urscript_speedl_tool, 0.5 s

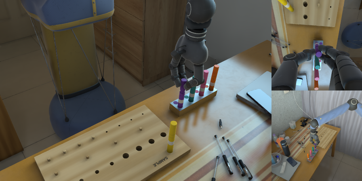R 169 541 696, -3 100 4, -57 -5 82, 5, tips 0 -14 175, 15 14 177, -15 13 177. Base. Camera 686, 0 64 77, 100 0 0

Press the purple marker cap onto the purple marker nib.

speedl(in_tool([0.000, 0.000, 0.034, 0.00, 0.00, 0.00]), a=5)
rq_move(255)
set_thumb([0.000, 0.000, 0.000])
set_index([0.000, 0.000, 0.000])
set_middle([0.000, 0.000, 0.000])
set_base([0.000, 0.000, 0.000])
